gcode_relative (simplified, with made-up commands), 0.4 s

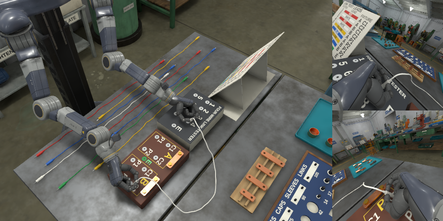R 780 -258 75, 69 42 -59, 52 -86 0, 0, tips 17 35 106, 22 56 108, 6 45 63, -10 43 55, -22 42 50. L 764 89 104, 75 -41 -52, -48 -88 0, 0, tips 18 -36 106, 19 -57 107, 6 -45 63, -10 -44 55, -22 -42 51. Base. Camera 1149 -499 1058, -42 46 -78, 74 67 -1

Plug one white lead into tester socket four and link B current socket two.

T1 G91 G1 X-1.7 Y-0.5 Z-2.1
T2 G91 G1 X-0.9 Y0.5 Z-2.6 A0.0 B0.0 C0.0 S0.0
